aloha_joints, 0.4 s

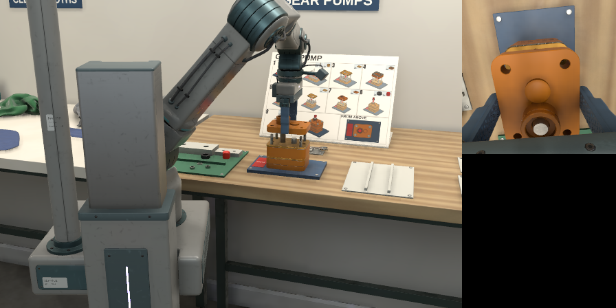R joints -69 -40 -94 109 -42 73 96, 335 -341 120, 0 0 -100, -95 30 0, 84. Torso joints 447. Camera -1068 -212 492, 95 2 -31, 2 -100 -1
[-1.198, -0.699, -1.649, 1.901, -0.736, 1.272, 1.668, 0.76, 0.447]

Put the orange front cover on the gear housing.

[-1.203, -0.703, -1.661, 1.913, -0.745, 1.255, 1.674, 0.67, 0.447]
